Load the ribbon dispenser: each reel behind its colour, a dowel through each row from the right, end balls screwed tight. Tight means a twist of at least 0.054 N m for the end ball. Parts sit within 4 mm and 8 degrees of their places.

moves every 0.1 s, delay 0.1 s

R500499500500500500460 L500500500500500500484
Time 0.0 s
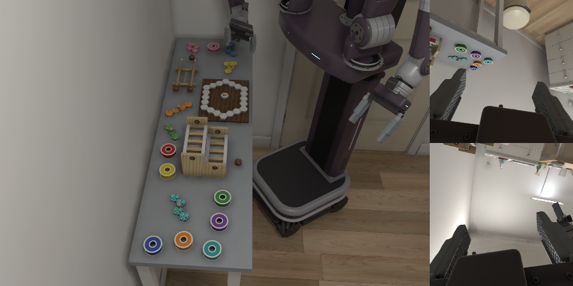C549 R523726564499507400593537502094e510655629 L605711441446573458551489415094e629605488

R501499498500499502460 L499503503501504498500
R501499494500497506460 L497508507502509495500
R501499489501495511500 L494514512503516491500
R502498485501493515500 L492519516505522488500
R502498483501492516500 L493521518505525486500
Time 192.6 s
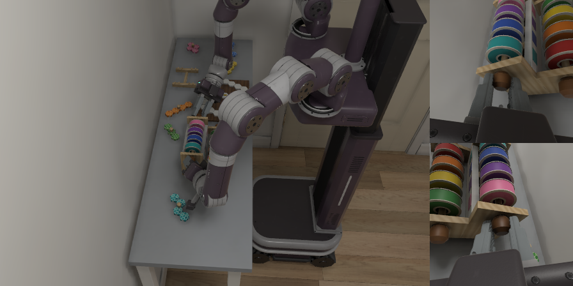C549 R483757501472555421408461506024e515659548 L477755450456531585550586495024e516670411

R502499498496500462500 L500496503505500554500
R502500499497500466500 L500497502506500550500
R502500500498499472500 L501497502505499541500
R502499501499499481500 L502497502504499527500
R502499501499500491500 L502498502502500513500
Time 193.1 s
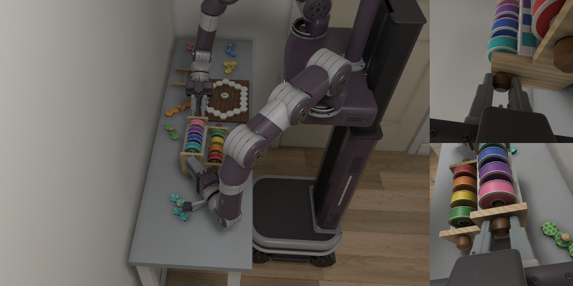C549 R483757500499560420400507507024e508658549 L477755450448493585487599500024e519692409

hold
hold
hold
R502499500499500493500
R502499500498500485500
R502499499498500478500
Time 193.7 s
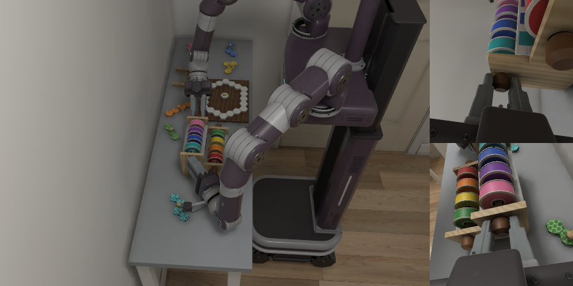C549 R484757500503559419401515507024e507660550 L477755450448491585484599501024e519694409

R502499499498500473500
R503499500497500470500
R503499500497500470500
R503499500498500474500
R503499500498500481500
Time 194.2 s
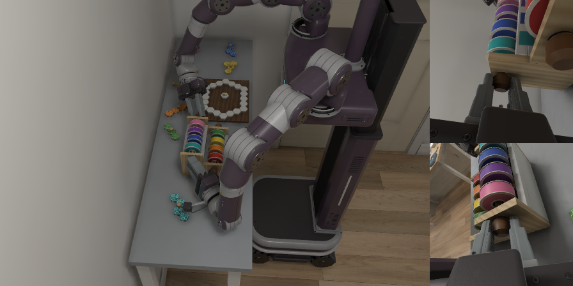C549 R484757500530548417420560506024e503672551 L477755450448491585484599501024e519694409

R502499500499500490500
R502499500499500496500 L501498501500500501500
hold
hold
R502499501500500500516 L501499502500500501516
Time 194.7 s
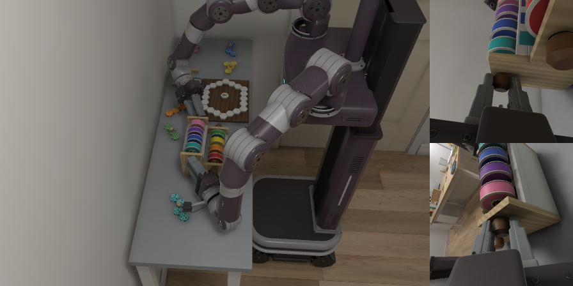C549 R484757500535542417429570505024e503676551 L477754450449491585484599501024e519694409

hold
hold
hold
R501499502 L501499499
R501499511 L500499490
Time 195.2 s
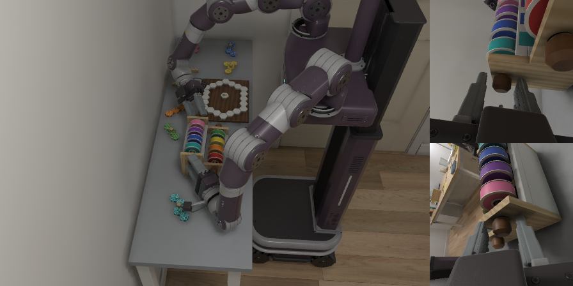C549 R484757500536542417429570505040e503676551 L477754450449490585483599501040e519694409

R503497521 L500497479
R506487530 L502486471
R509475534 L504475468
R511465530 L507465471
R512461524500500500520 L510460476500500500520
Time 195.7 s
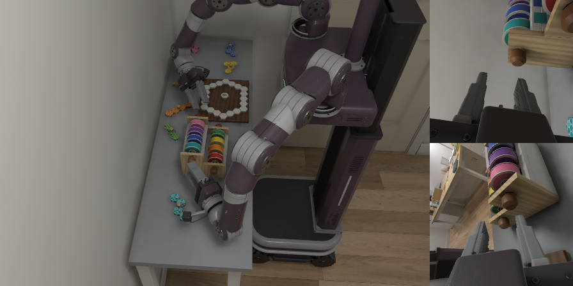C549 R488746515535542416429570506040e504665561 L479743434448491585483599501040e524687402

R510465518 L509465483
R508473513 L507473488
R504484507 L504485494
L501494499
R501499501
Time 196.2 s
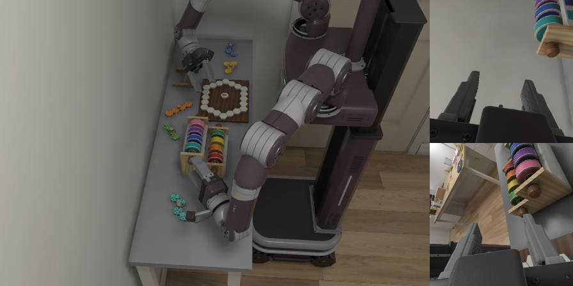C549 R490737520535543416429570506060e507654564 L481734430448491585483599501060e527677399

hold
hold
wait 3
R501499502
hold
hold
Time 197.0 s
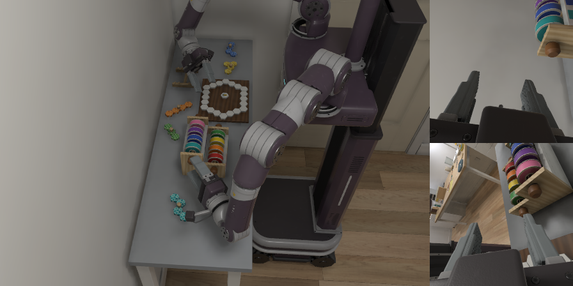C549 R490737520535542417429570506060e507654565 L481734430448490585483599501060e527677399

hold
hold
hold
hold
hold
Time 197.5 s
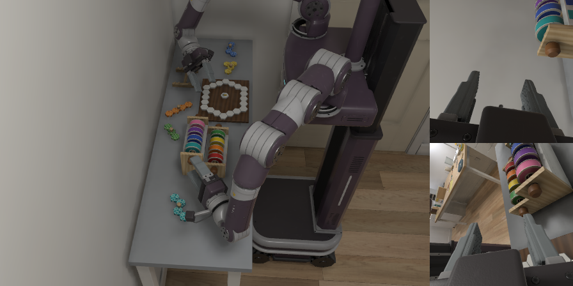C549 R490737520535542416429570506060e507654565 L481734430448490585483599501060e527677399

hold
hold
hold
hold
hold
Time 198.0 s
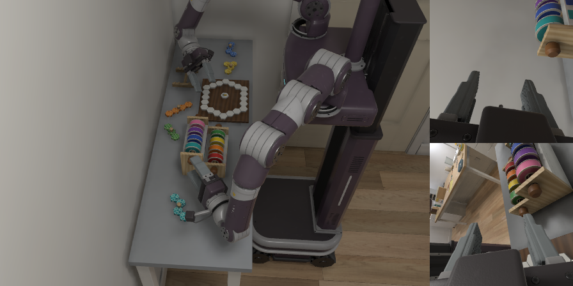C549 R490737520535542416429570506060e507654565 L481734430448490585483599501060e527677399

done
